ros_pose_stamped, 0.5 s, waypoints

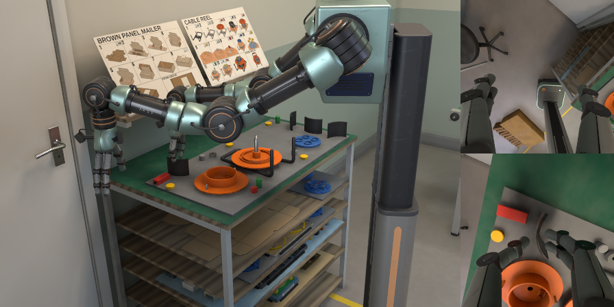R 635 -306 94, 12 -1 -99, -9 -100 0, 24, tips 0 -21 145, 12 20 147, -12 20 147. L 657 237 269, 0 0 -100, 0 -100 0, 126, tips 0 75 145, 12 -74 147, -12 -74 147. Base. Camera 148 1383 853, 15 -91 -40, -99 -15 -4
right_pose: {position: {x: 0.6347, y: -0.3064, z: 0.0940}, orientation: {x: 0.997, y: -0.047, z: 0.061, w: 0.003}}
right_gripper: {position: 0.0238}
right_thumb: {thumb_x: 0.0000, thumb_y: -0.0210, thumb_z: 0.1453}
right_index: {index_x: 0.0115, index_y: 0.0198, index_z: 0.1468}
right_middle: {middle_x: -0.0115, middle_y: 0.0200, middle_z: 0.1468}
left_pose: {position: {x: 0.6566, y: 0.2370, z: 0.2693}, orientation: {x: -1.000, y: 0.000, z: 0.001, w: 0.001}}
left_gripper: {position: 0.1261}
left_thumb: {thumb_x: 0.0000, thumb_y: 0.0751, thumb_z: 0.1454}
left_index: {index_x: 0.0115, index_y: -0.0741, index_z: 0.1465}
left_middle: {middle_x: -0.0115, middle_y: -0.0741, middle_z: 0.1465}
base: {forward: 0.0000, left: 0.0000, turn_left: 0.000}

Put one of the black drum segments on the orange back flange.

right_pose: {position: {x: 0.6347, y: -0.3067, z: 0.0773}, orientation: {x: 0.997, y: -0.045, z: 0.061, w: 0.003}}
right_gripper: {position: 0.0222}
right_thumb: {thumb_x: 0.0000, thumb_y: -0.0192, thumb_z: 0.1453}
right_index: {index_x: 0.0115, index_y: 0.0174, index_z: 0.1468}
right_middle: {middle_x: -0.0115, middle_y: 0.0177, middle_z: 0.1468}
left_pose: {position: {x: 0.6570, y: 0.2369, z: 0.2690}, orientation: {x: -1.000, y: 0.000, z: 0.001, w: 0.001}}
base: {forward: -0.0001, left: -0.0002, turn_left: 0.000}
